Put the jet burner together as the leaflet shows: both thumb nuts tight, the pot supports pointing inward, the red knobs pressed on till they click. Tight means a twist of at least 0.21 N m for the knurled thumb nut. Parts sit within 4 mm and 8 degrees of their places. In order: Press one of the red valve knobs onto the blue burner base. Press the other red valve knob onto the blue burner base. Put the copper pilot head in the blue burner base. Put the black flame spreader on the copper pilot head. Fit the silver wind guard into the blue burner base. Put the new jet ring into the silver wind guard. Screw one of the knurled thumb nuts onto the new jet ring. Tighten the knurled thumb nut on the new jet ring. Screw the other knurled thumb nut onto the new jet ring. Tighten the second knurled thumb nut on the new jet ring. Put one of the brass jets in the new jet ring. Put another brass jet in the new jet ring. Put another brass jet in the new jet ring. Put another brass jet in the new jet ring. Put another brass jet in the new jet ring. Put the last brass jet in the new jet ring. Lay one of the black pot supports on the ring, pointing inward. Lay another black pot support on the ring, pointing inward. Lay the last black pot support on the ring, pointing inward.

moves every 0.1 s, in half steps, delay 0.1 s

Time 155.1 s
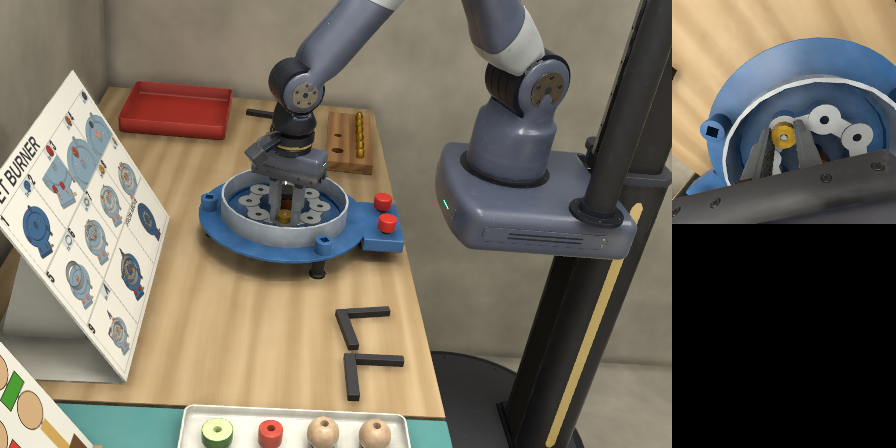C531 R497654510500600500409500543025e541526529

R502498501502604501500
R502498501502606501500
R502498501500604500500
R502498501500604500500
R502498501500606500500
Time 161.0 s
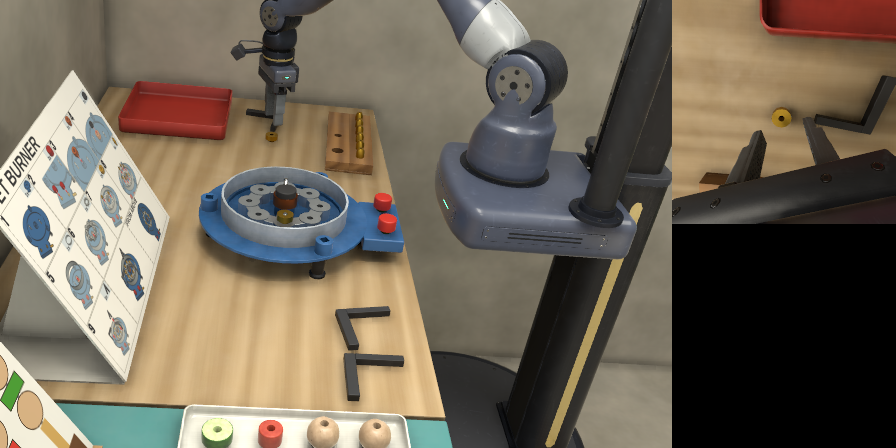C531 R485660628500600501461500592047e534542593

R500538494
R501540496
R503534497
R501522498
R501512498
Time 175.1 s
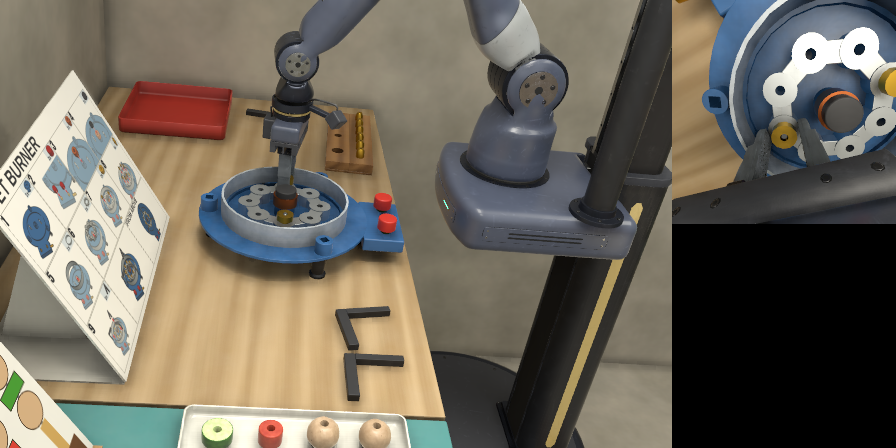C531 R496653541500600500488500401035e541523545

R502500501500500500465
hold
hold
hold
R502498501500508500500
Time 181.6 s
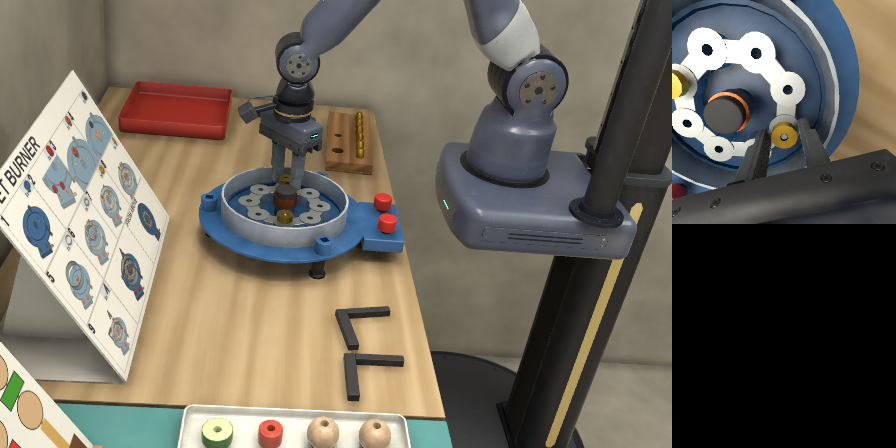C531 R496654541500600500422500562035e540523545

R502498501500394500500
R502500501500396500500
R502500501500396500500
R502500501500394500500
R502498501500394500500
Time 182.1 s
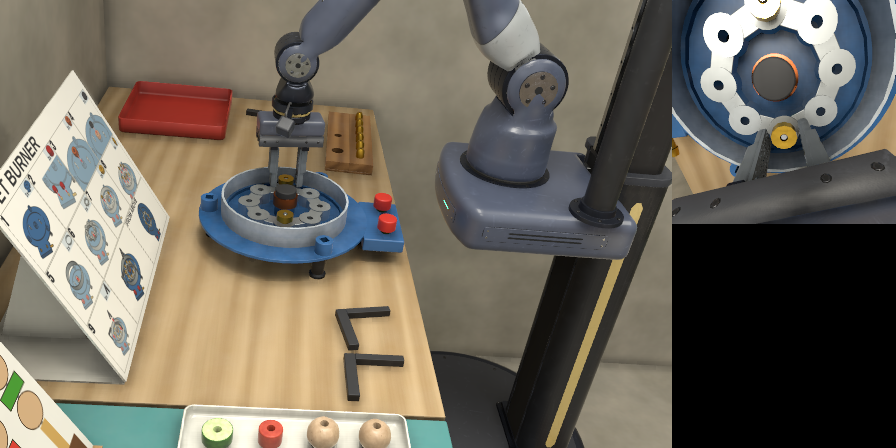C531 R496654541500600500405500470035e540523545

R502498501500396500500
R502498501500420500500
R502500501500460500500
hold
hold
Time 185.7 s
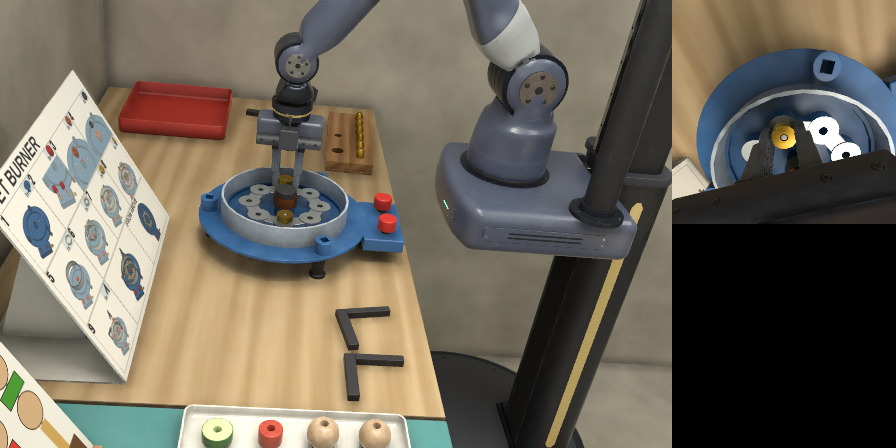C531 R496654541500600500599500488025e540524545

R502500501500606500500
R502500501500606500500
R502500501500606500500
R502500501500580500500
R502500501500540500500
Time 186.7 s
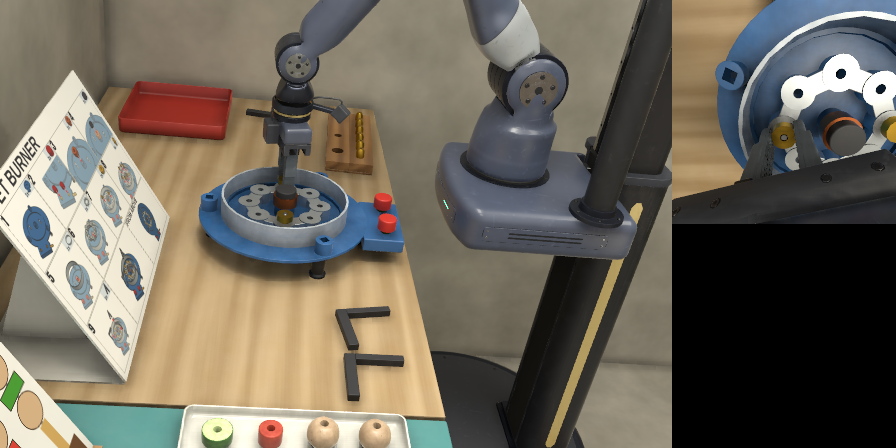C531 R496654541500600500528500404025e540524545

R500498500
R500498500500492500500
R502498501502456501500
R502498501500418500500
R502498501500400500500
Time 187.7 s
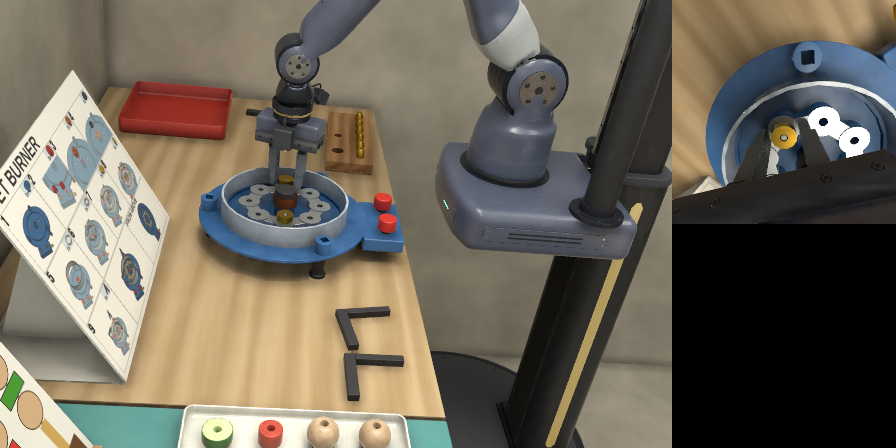C531 R496654541500600501598500481035e540524545

R502498501500396500500
R502500501500396500500
R502500501500396500500
R502500501500396500500
R502498501500396500500
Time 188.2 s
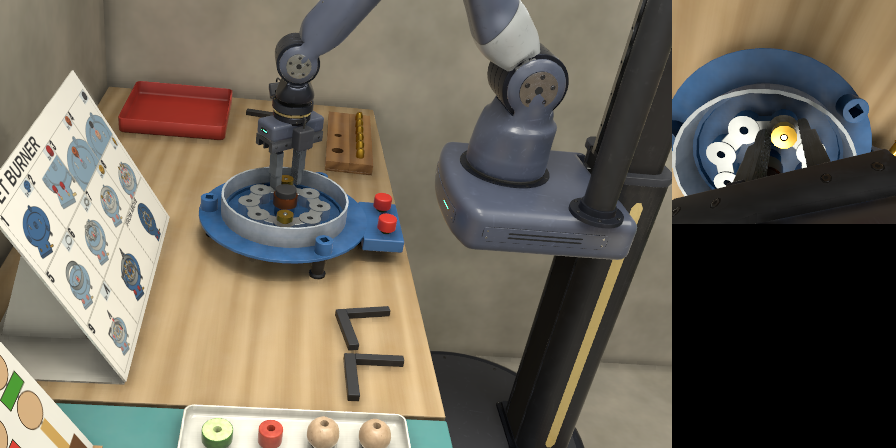C531 R496654541500600501569500572035e540524545

R502498501500394500500
R502498501500396500500
R500500500500394500500
R500500500500394500500
R502498501500396500500
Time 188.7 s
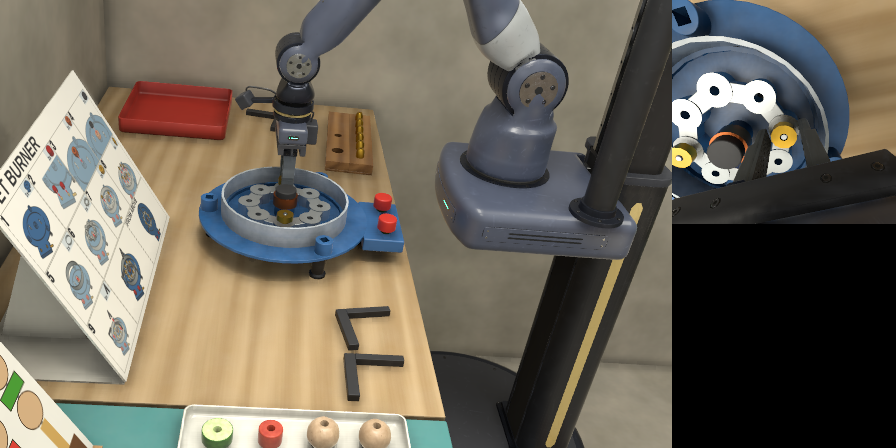C531 R496654541500600500479500598035e540523545

R502498501500396500500
R502500501500396500500
R502500501500394500500
R502498501502394501500
R502498501502396501500
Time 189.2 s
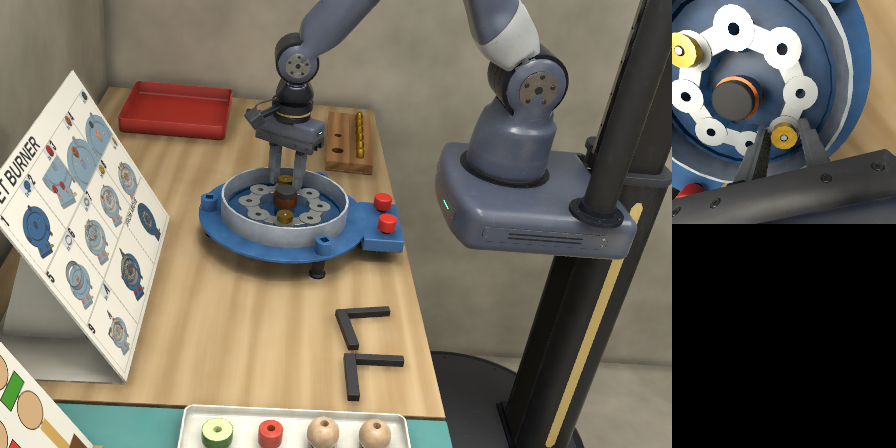C531 R496654541500600500407500536035e540524545

R502500501500394500500
R502500501500396500500
R502498501500398500500
R502498501500396500500
R500498500500400500500
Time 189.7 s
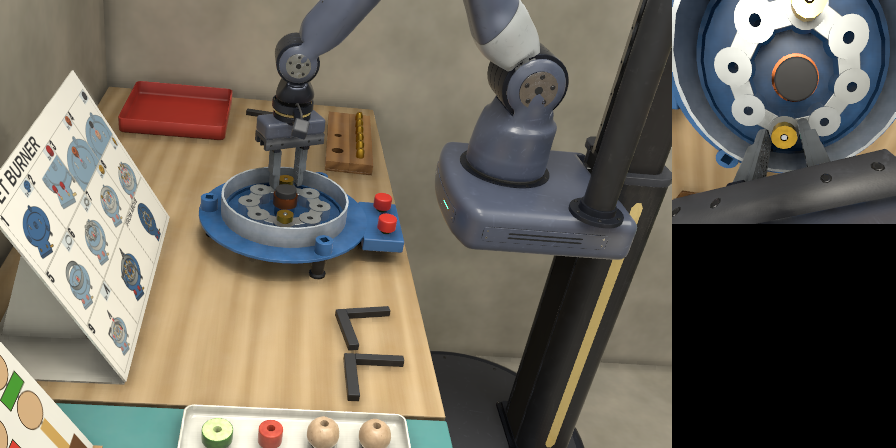C531 R496654541500600500417500444035e540524545

R502500501500440500500
R502500501500478500500
hold
R502498501500500500465
hold
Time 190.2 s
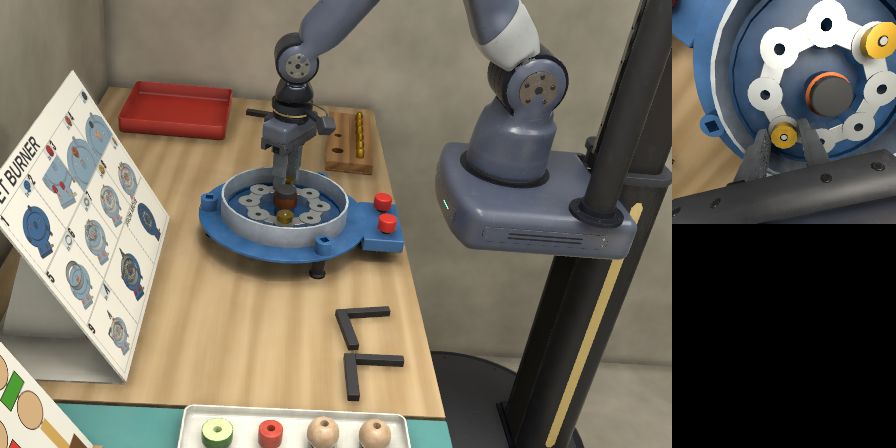C531 R496654541500600500452500412035e540524545

hold
hold
R502500501500508500500
R502500501500544500500
R502500501500584500500
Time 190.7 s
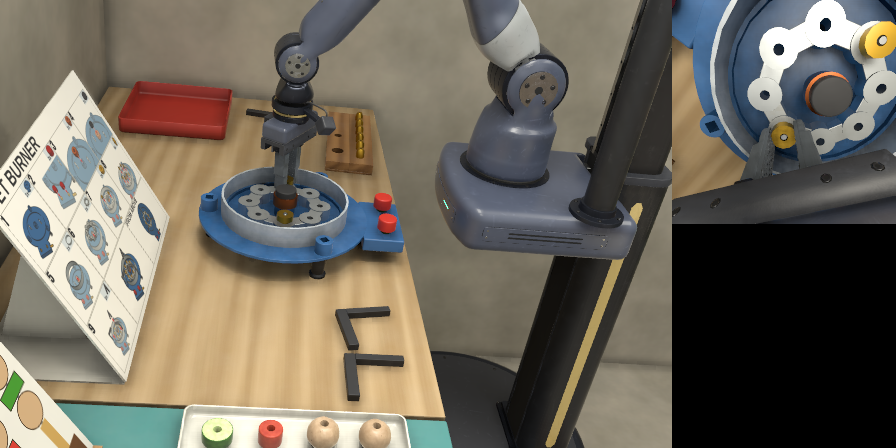C531 R496654541500600500451500413025e540524545

R502500501500600500500
R502500501500604500500
R502500501500606500500
R502500501500606500500
R502500501500606500500
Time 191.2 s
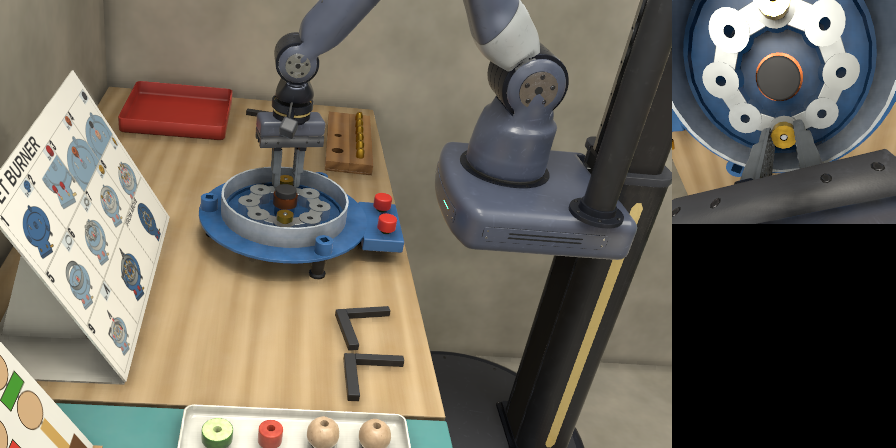C531 R496654541500600500401500483025e540524545

R502500501500604500500
R502500501500606500500
R502500501500606500500
R502500501500604500500
R502500501500604500500
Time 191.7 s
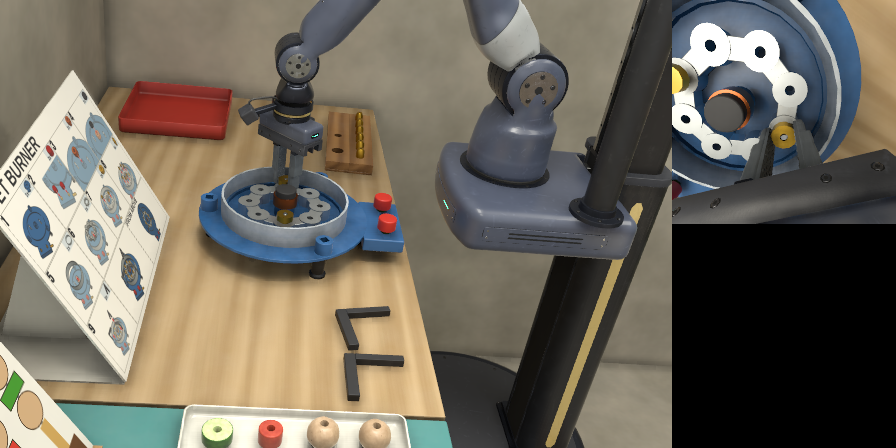C531 R496654541500600500431500573025e540524545

R502500501500604500500
R502500501500606500500
R502500501500606500500
R502500501500606500500
R502500501500606500500
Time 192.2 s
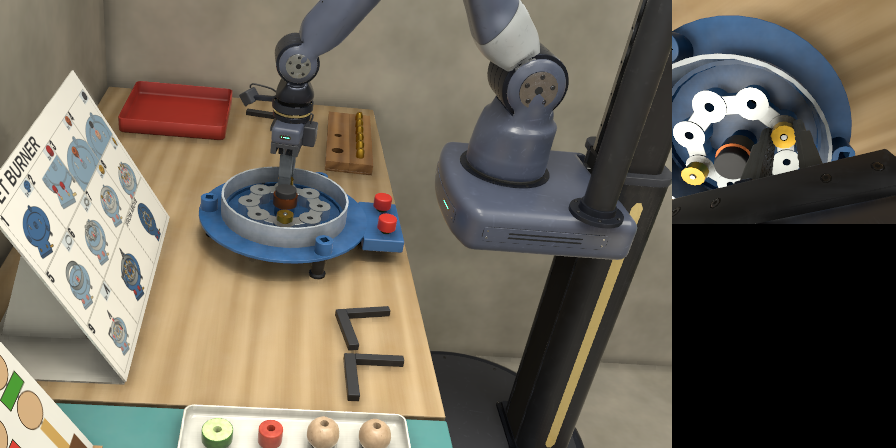C531 R496654541500600500522500598025e540524545

R502500501500604500500
R502500501500606500500
R502500501500604500500
R502500501500604500500
R502500501500606500500
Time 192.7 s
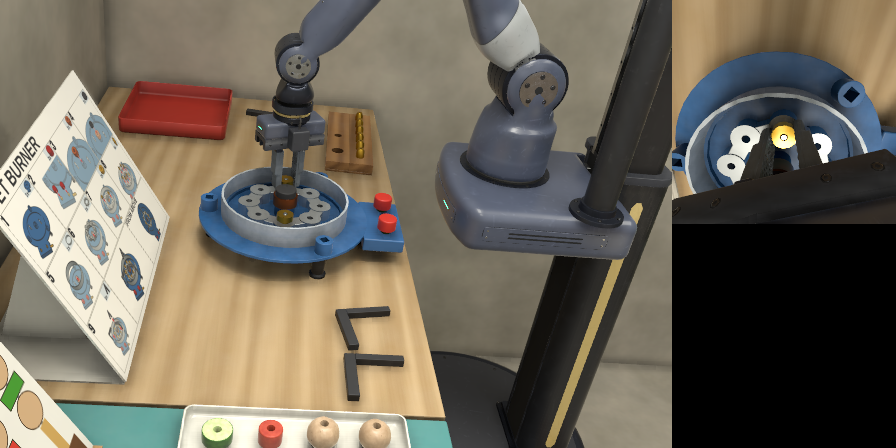C531 R496654541500600500593500536025e540524545

R502500501500606500500
R502500501500606500500
R502500501500604500500
R502500501500606500500
R502500501500606500500
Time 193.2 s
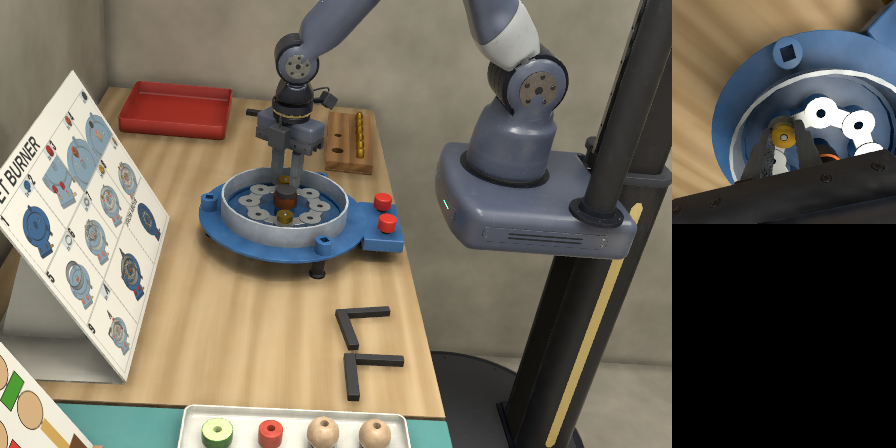C531 R496654541500600500581500442025e540524545

R502500501500598500500
R502500501500562500500
hold
R502500501500504500500
hold
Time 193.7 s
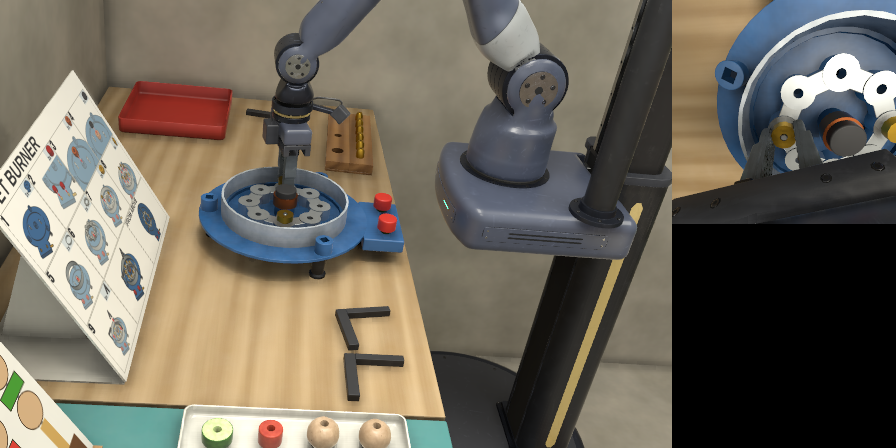C531 R496654541500600500528500404025e540524545

hold
R502500501500500500515
R502500501500500500510
hold
hold
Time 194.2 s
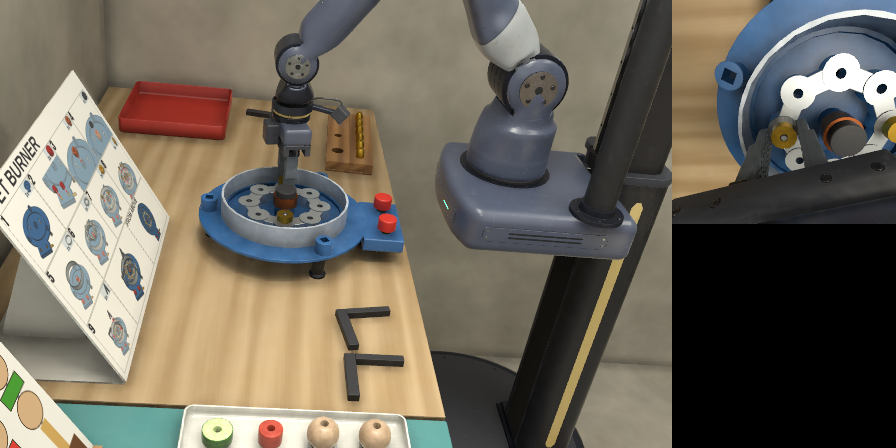C531 R496654541500600500528500404037e540524545

R502498501500492500500
R502498501500456500500
R500498500500416500500
R500498500500398500500
R502500501500398500500
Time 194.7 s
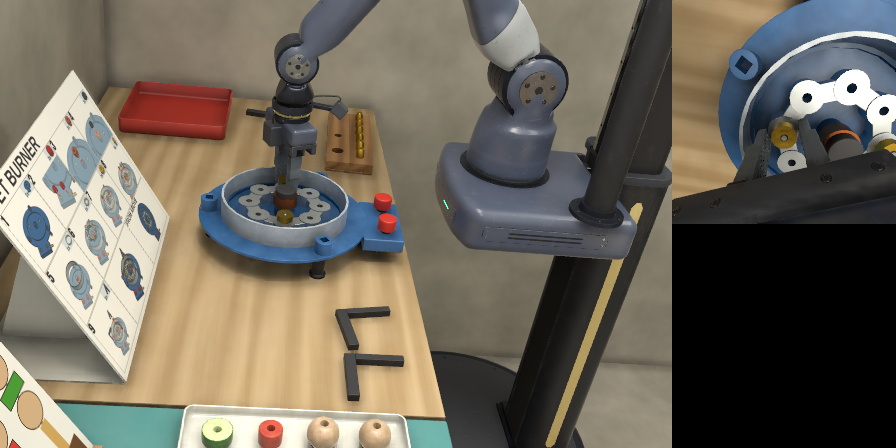C531 R496654541500600501557500418035e540524545

R502500501500396500500
R502500501500396500500
R502498501500394500500
R502498501500396500500
R502498501500394500500
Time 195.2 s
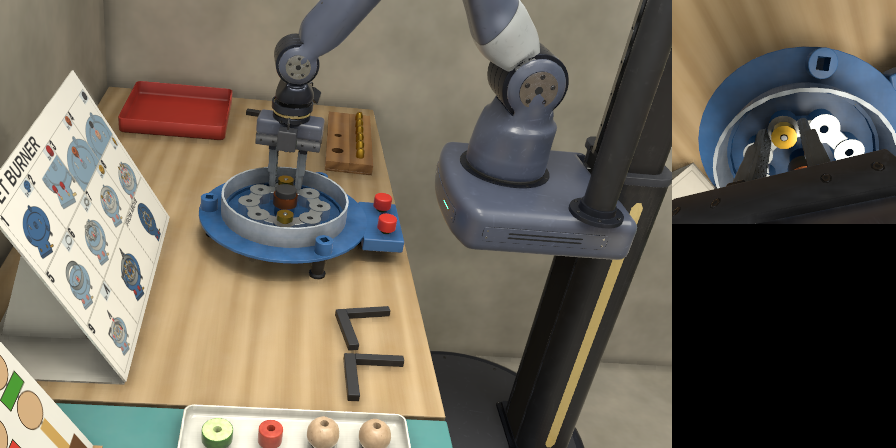C531 R496654541500600501600500501035e540524545

R502500501498394499500
R502500501498394499500
R502498501500396500500
R502498501500396500500
R500500500500396500500
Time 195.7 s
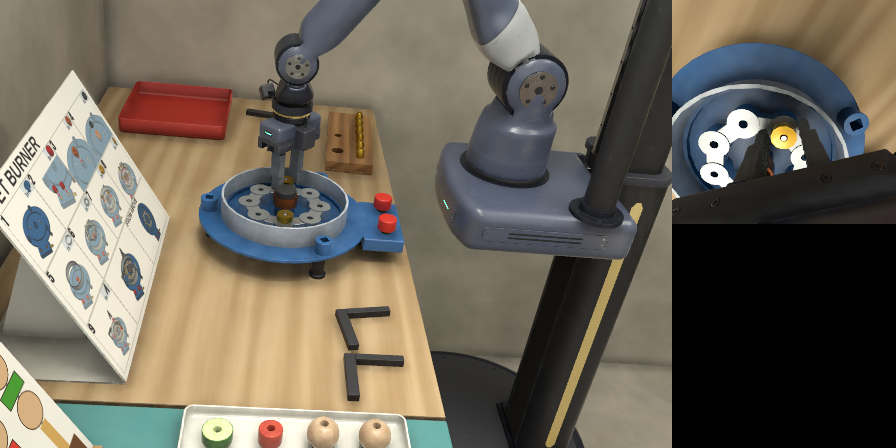C531 R496654541500600500554500584035e540524545

R500500500500396500500
R502498501500396500500
R502498501500396500500
R502500501500396500500
R502500501500396500500
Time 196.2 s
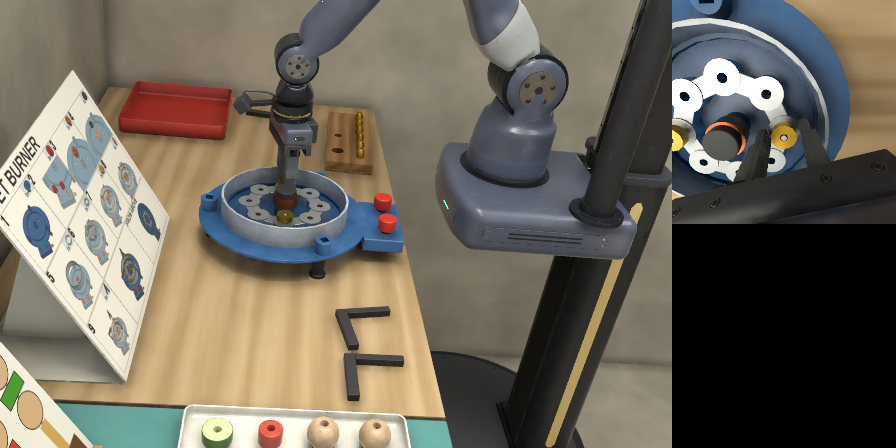C531 R496654541500600500460500592035e540524545

R502498501500402500500
R502498501500440500500
hold
hold
R502500501500500500465
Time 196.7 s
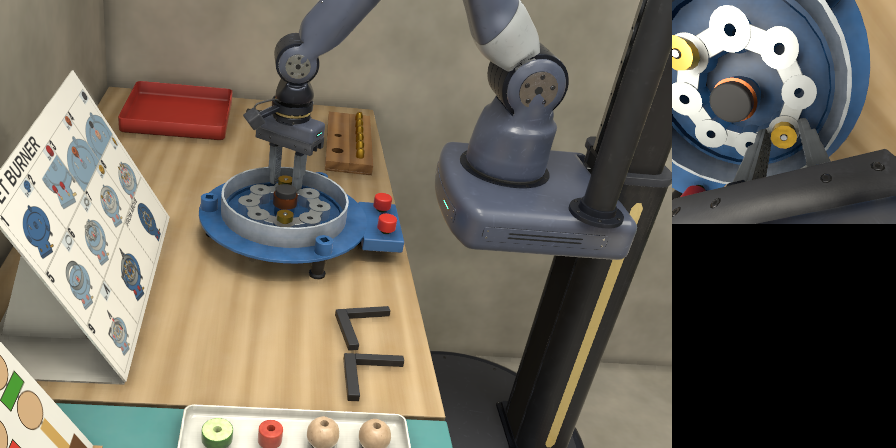C531 R496654541500600500412500548035e540524545

hold
hold
hold
R500498500500508500500
R500498500500544500500
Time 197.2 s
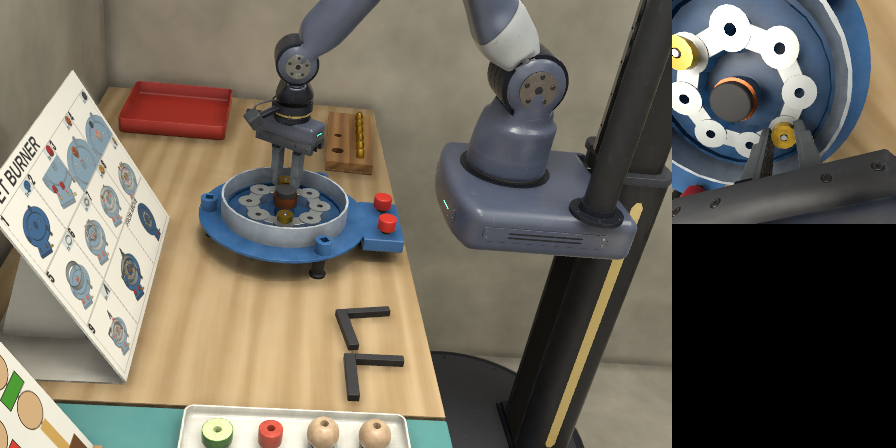C531 R496654541500600500412500548025e540524545

R500498500500584500500
R500498500500602500500
R500498500500606500500
R502498501500604500500
R502498501500606500500
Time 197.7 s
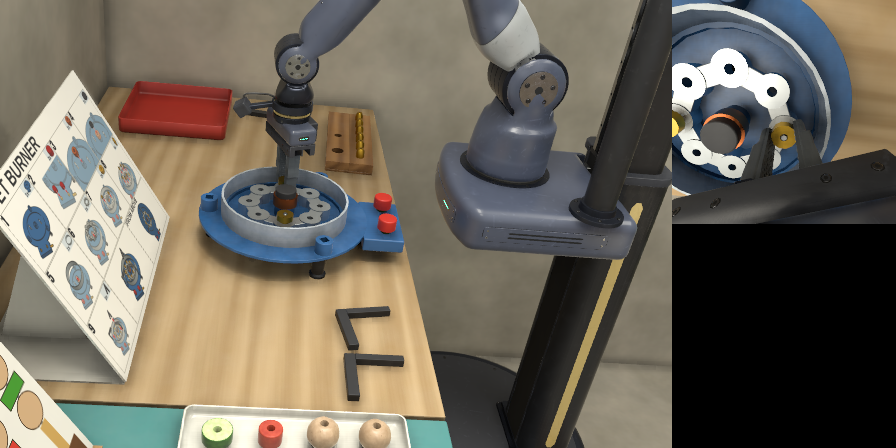C531 R496654541500600500465500594025e540524545

R502498501500606500500
R502498501500604500500
R502498501500604500500
R502498501500606500500
R502498501502606501500
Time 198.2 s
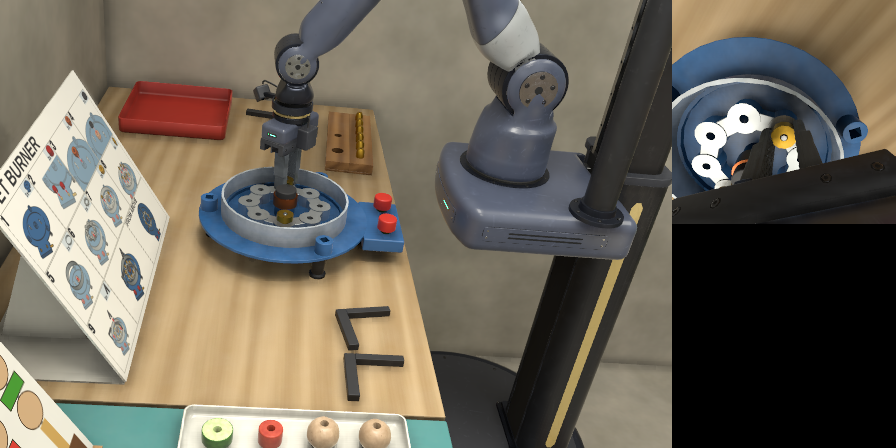C531 R496654541500600500559500580025e540524545

R502498501500608500500
R502498501500604500500
R502498501500606500500
R502498501500606500500
R502498501500602500500
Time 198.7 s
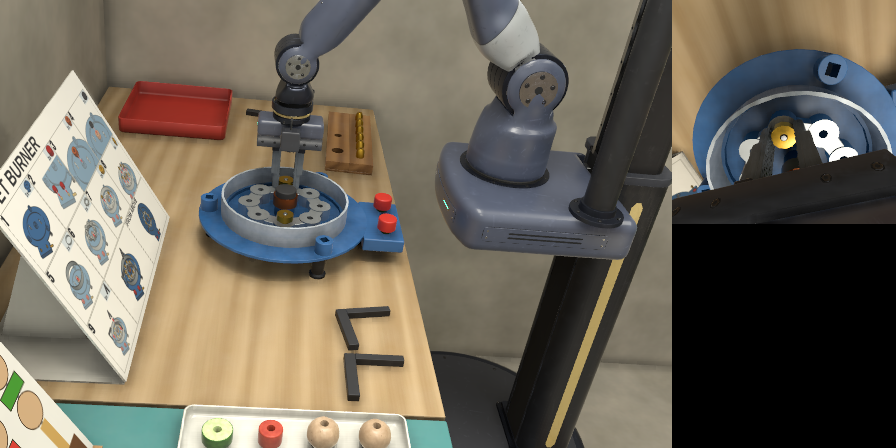C531 R496654541500600500600500495025e540524545

R502498501500566500500
R502498501500526500500
hold
hold
R502498501500502500514
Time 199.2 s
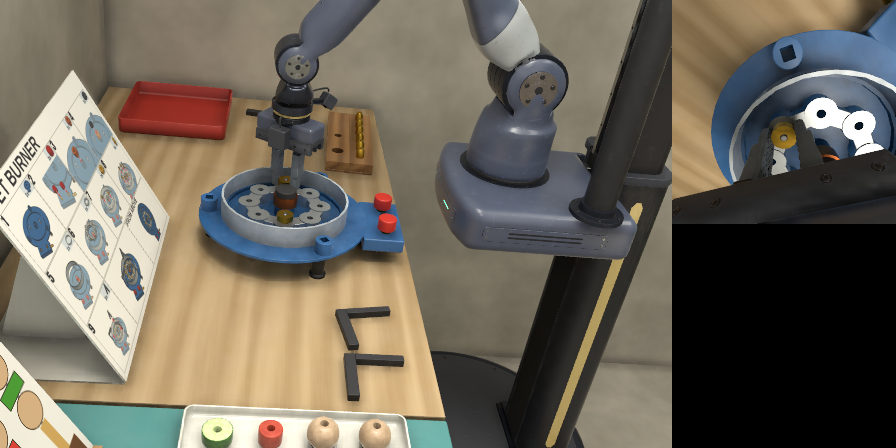C531 R496654541500600500587500450027e540524545

R502498501500502500511
hold
hold
R502496501
R502476501
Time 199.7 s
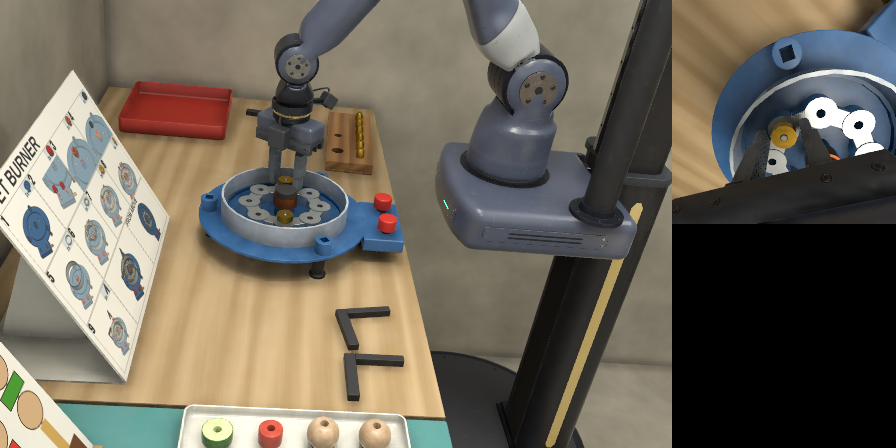C531 R496654541500600500586500450038e540524545

R502458507500498500495
R504456532500488500500
R509468560500476500500
R515482575500468500500
R519492579500466500500
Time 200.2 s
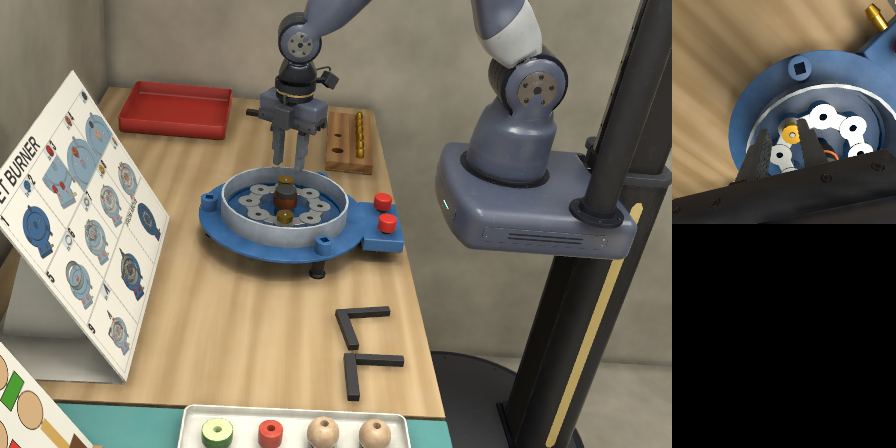C531 R496647545500600500589500455033e546519549

R522498579500466500500
R528502579500464500500
R534504584502460501500
R542506590502458501500
R552508596501452498500
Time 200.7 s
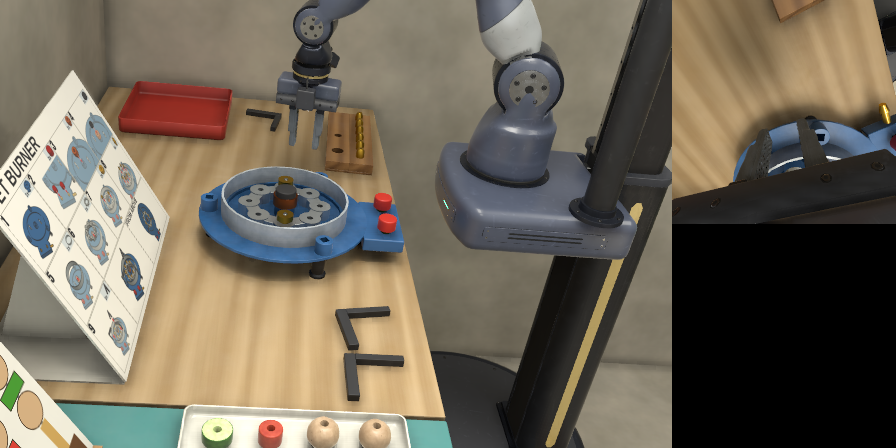C531 R503646569500600500599500490033e550517560

R559508597501448498500
R558506580502454501500
R554506566502460501500
R553508558501464498500
R551510551501466498500
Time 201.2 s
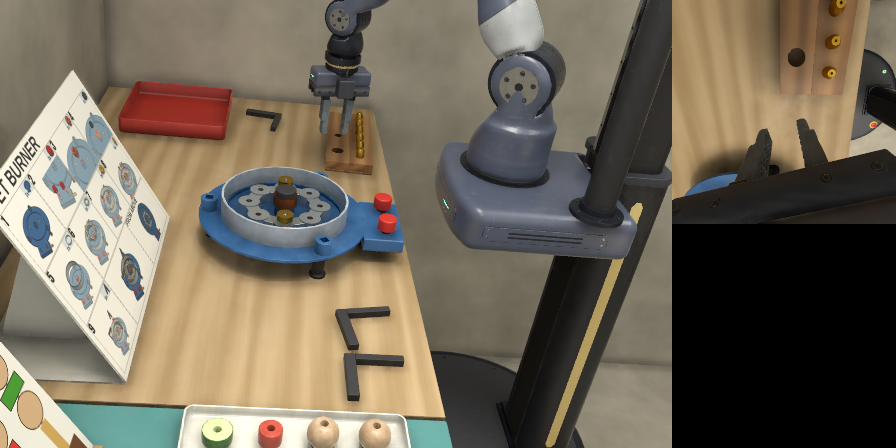C531 R518648591499600500595501532033e556516571

R554512548501466498500
R555516544501466498500
R544520532500474500500
R529522519500482500500
R512516510
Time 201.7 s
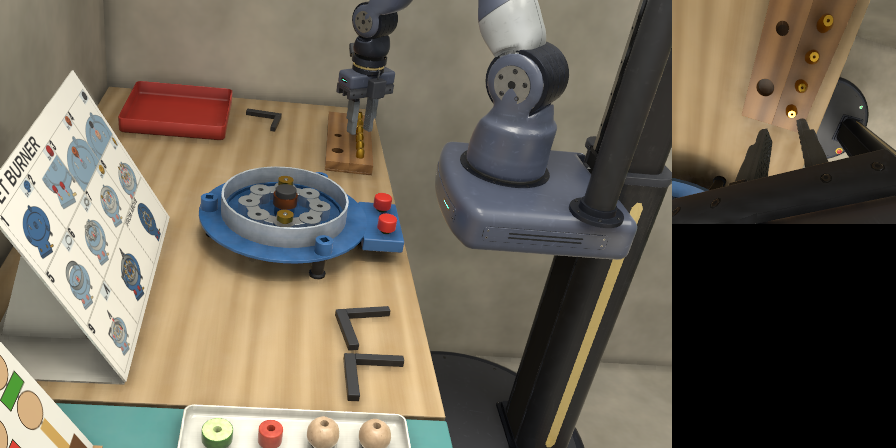C531 R532652603500600499581500558033e560517580

R505510504
R500506500
hold
hold
hold
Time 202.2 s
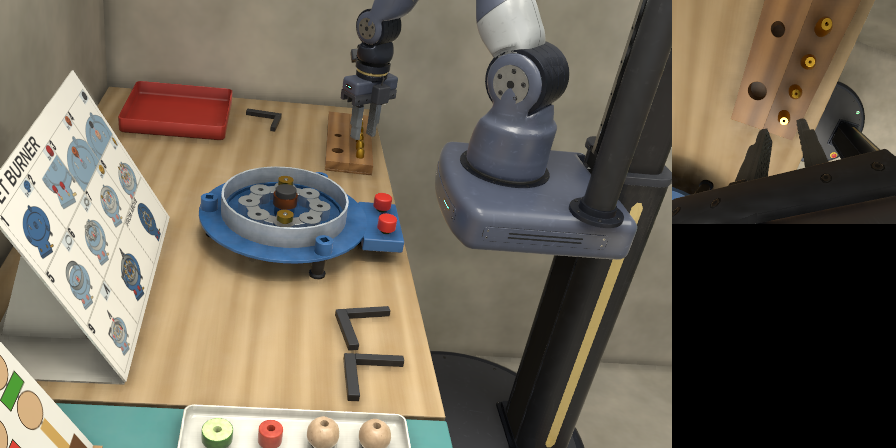C531 R533655604500600500579500561033e559519582

hold
hold
R501498498
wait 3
R500522500
R500544500
R499550502
R500540503
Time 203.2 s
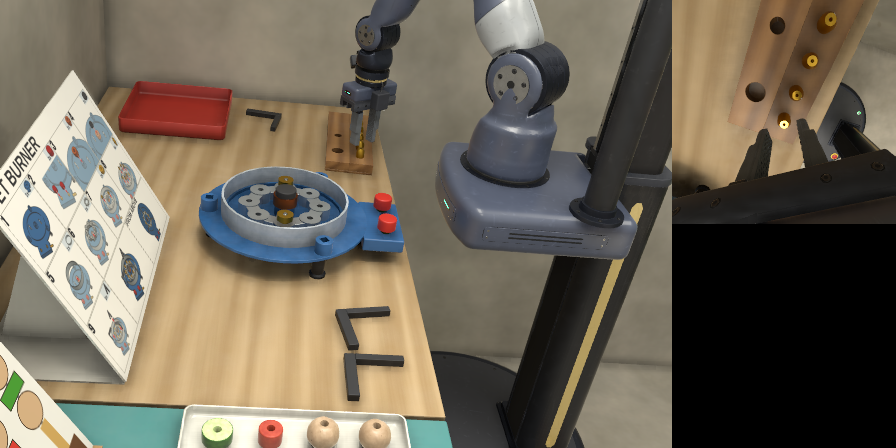C531 R534658604500600500579500561033e555522585

R502526501502500501500
R501514498
hold
hold
R500498500500500500468
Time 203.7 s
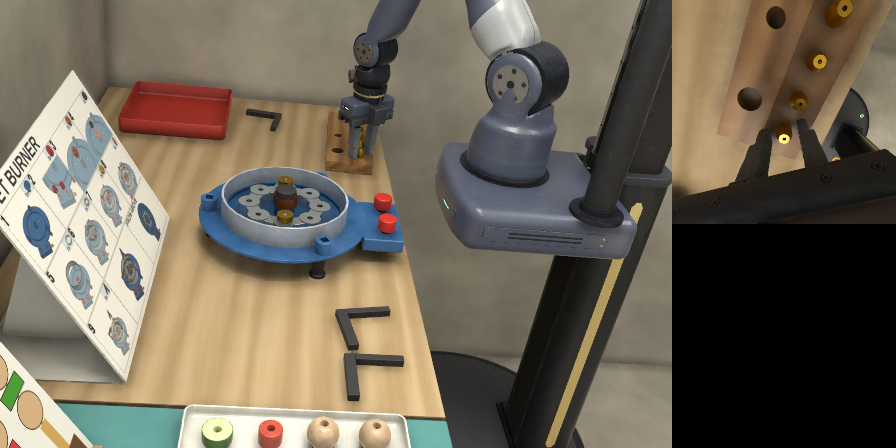C531 R533666604500600500579500561033e551526589

hold
hold
R502500501
hold
hold
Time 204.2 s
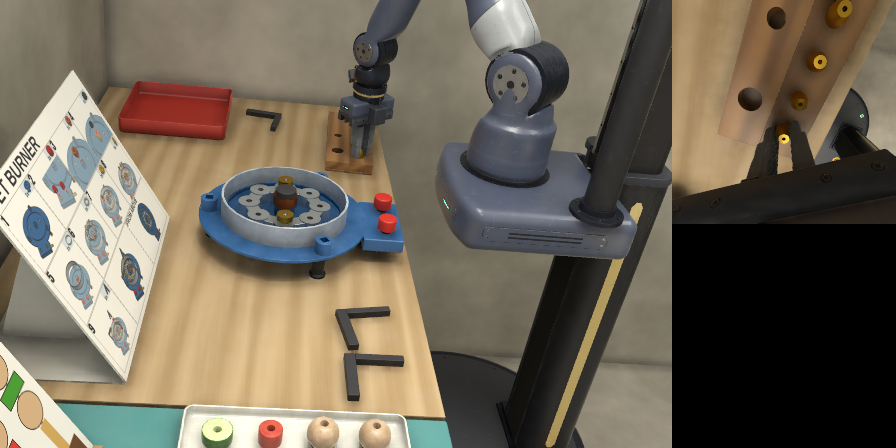C531 R533666604500600500579500561016e551526589

R500496500
R501478498
R501458498
R501452498
R501456498
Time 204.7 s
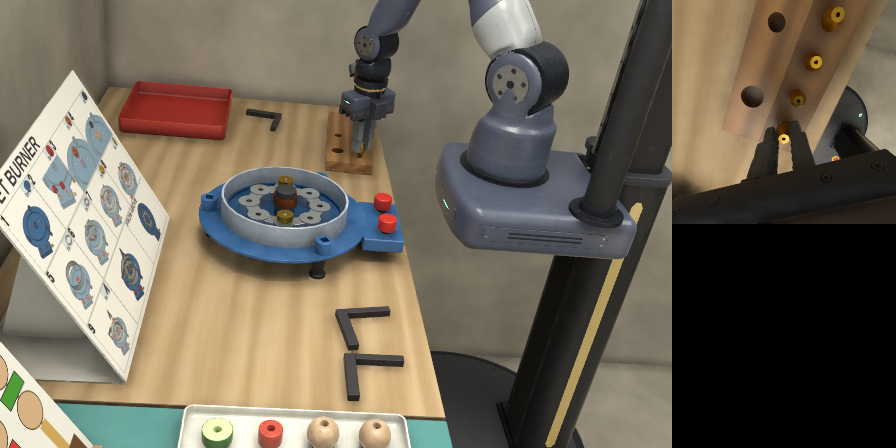C531 R533661604500600500579500561017e554523586

R500474500
hold
hold
hold
R494480492500496500500
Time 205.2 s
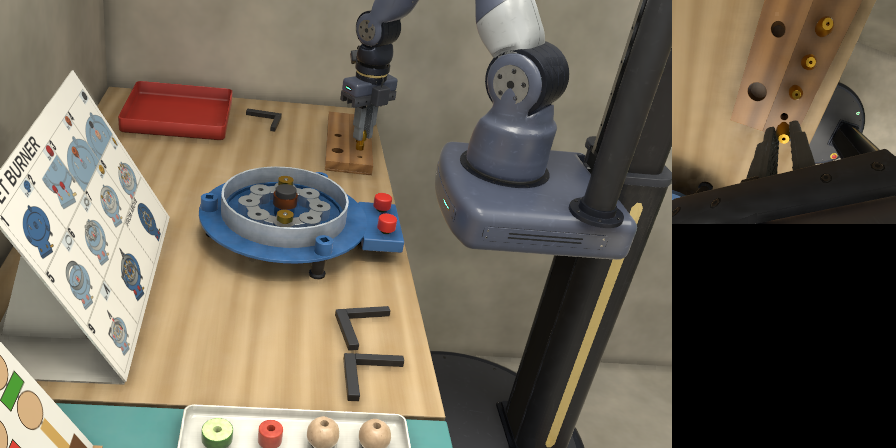C531 R533656604500600500579500561017e558519583

R483460483500488500500
R467454464500478500500
R453460444500470500500
R446470434500464500500
R447476426500462500500
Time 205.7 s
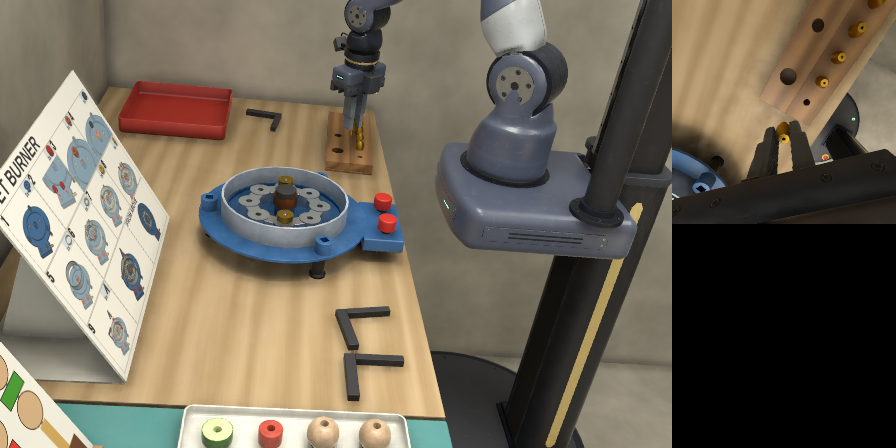C531 R527647597500600501569499572017e561515574

R452482420497460500500
R454484412497458500500
R455486402499456502500
R460486393499454502500
R470486393500454500500
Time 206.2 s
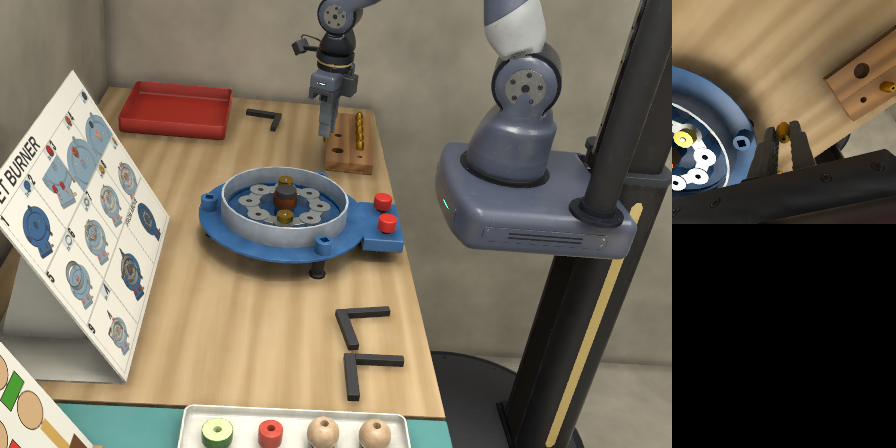C531 R512642572500600501533499595017e558513561

R478488403498458499500
R485494406497460500500
R492504410497464500500
R497518414499466502500
R499530426500470500500
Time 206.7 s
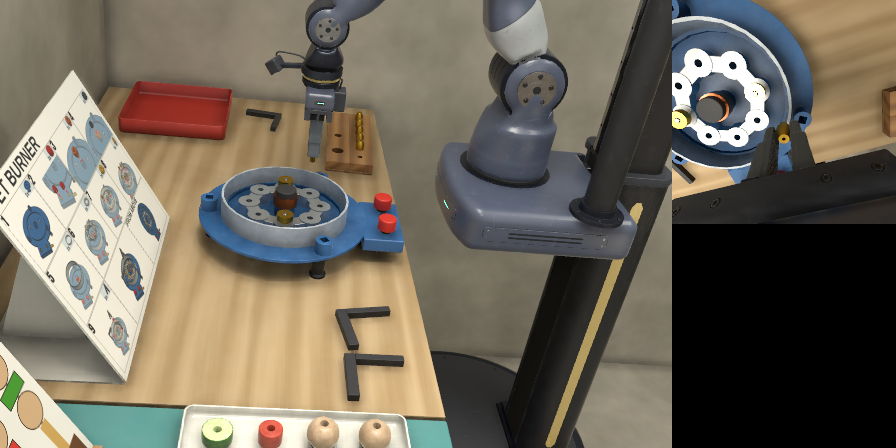C531 R507641545500600501496499600017e557514549

R502534454498482499500
R501532480497492500500
R502524494
R503514500
hold
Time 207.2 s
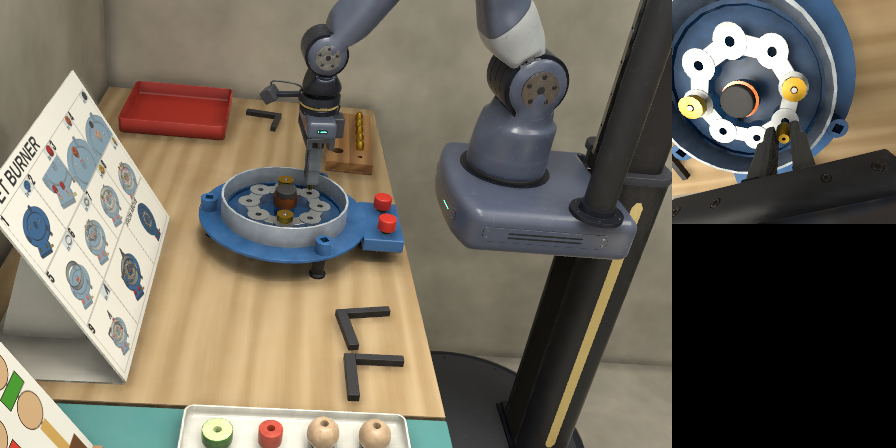C531 R507648536500600500483500599017e550517543

hold
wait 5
R502502504
R502508504
R502512504
R502514501
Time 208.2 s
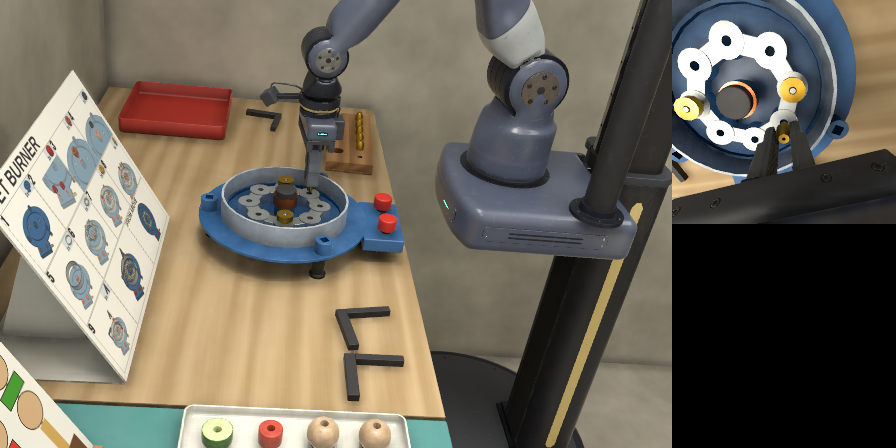C531 R507650537500600500484500599017e549518544

R500514500
R502516501
R502512501
R502510501
hold
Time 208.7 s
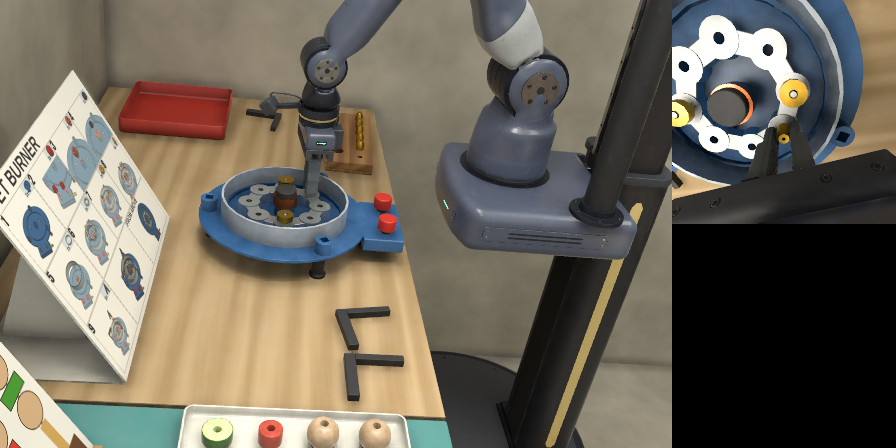C531 R507654537500600500483500599017e545520543

hold
R502504501500500500515
R502504501500500500514
hold
hold
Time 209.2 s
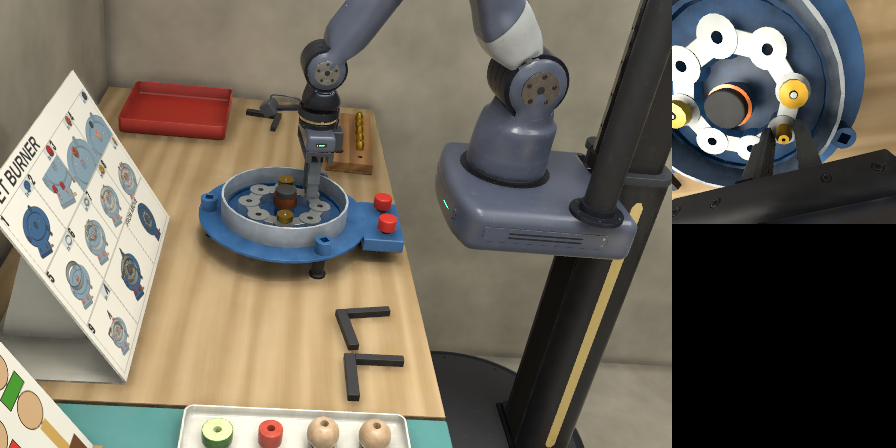C531 R507654537500600500483500599029e545521543

R502494501
R502476501
R500456506
R497454529500510500500
R493466554500522500505
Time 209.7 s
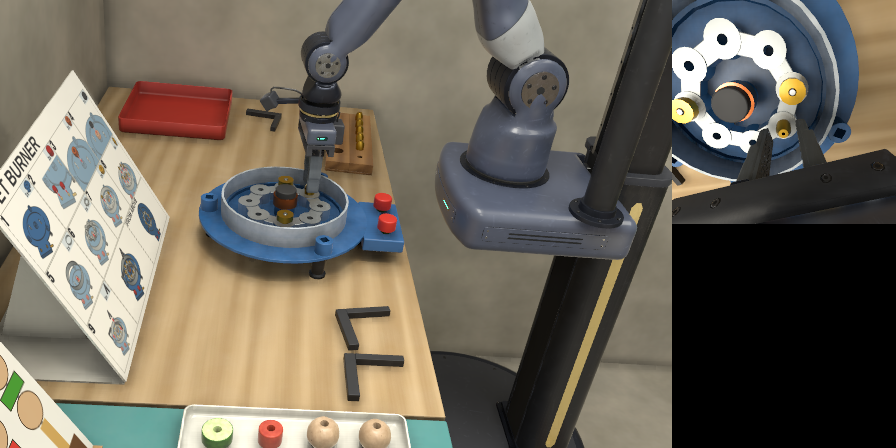C531 R507651537500600500483500599030e549518544

R495480571500528500500
R498492577500528500497
R502498578500530500500
R504500579502532501500
R510502582503532500500
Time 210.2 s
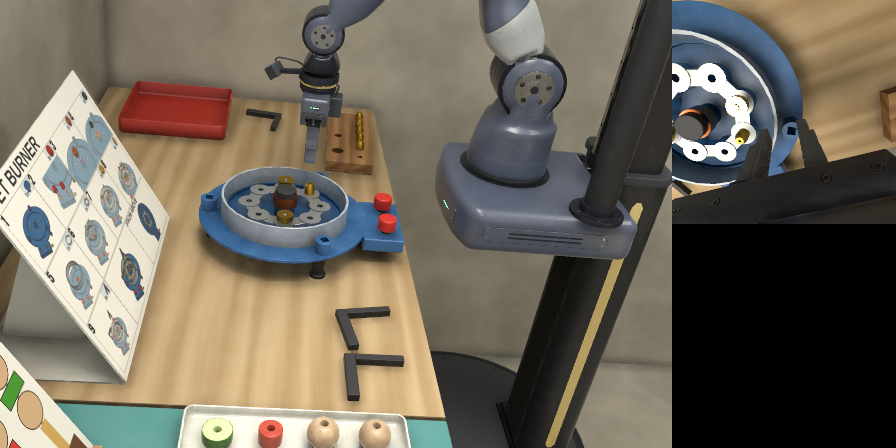C531 R506645555500600500508500600032e552516553

R514504585501532498500
R524506599500538500500
R532506611502544501500
R540508610502546501500
R544508597501542498500
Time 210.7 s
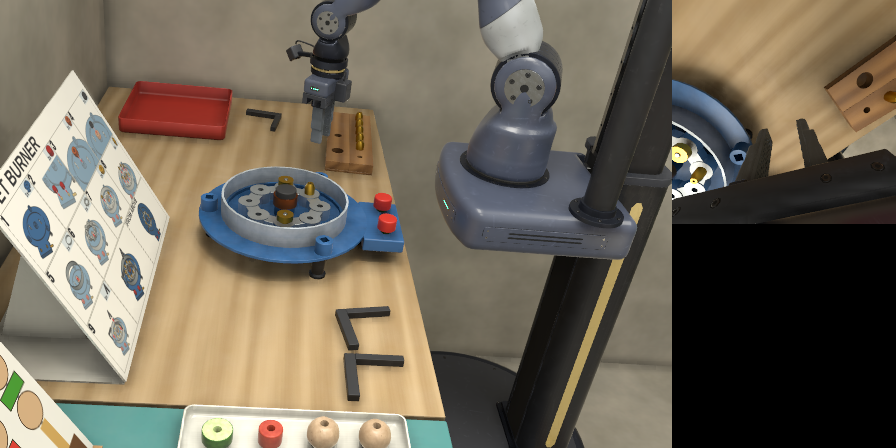C531 R511646581500600500542500591032e554516565

R545506586501538498500
R541506572501532498500
R542508562503530500500
R543510560502530501500
R547512558500528500500
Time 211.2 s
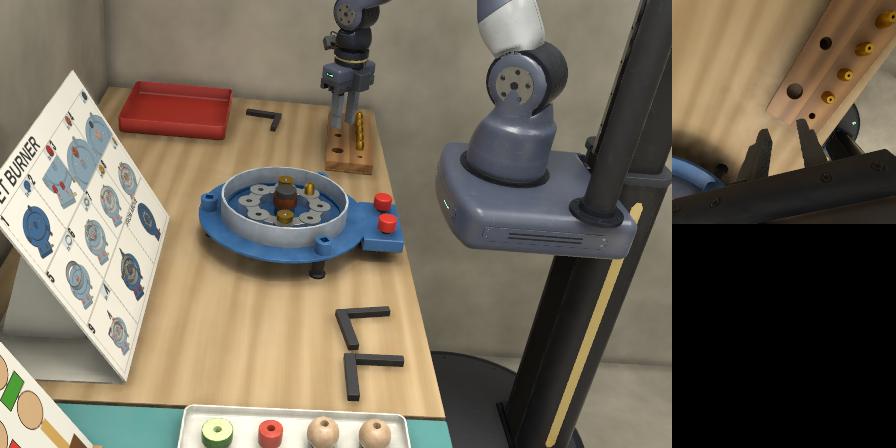C531 R522648601500600500568500574032e558517577

R549516554501528498500
R536520538501520498500
R523520522500512500500
R512516510500506500500
R503510503
